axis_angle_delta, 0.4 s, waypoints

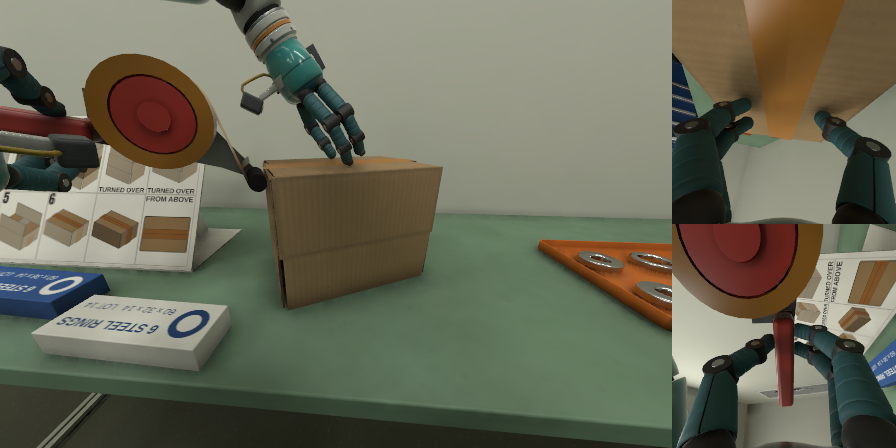R 474 228 238, 98 22 2, -2 15 -99, 15, tips 0 -16 145, 12 16 146, -12 16 146. L 567 -69 208, 7 -54 -84, 97 24 -7, 69, tips 0 43 145, 12 -43 146, -12 -43 146. Base. Head -8 22. Camera 199 -12 233, 92 -13 -37, -14 -99 0

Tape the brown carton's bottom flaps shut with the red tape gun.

right position: 0.4 -1.1 0.0; rotation: -0.96 -0.25 -0.15 1.2; gripper: 0.0; thumb: 0.0 3.0 -1.6; index: 0.0 -2.7 -1.4; middle: 0.0 -2.6 -1.4
left position: 0.0 0.0 -1.0; rotation: 0.34 0.92 -0.21 1.1; gripper: 7.1; thumb: 0.0 0.3 0.1; index: 0.0 0.1 0.0; middle: 0.0 0.0 0.0
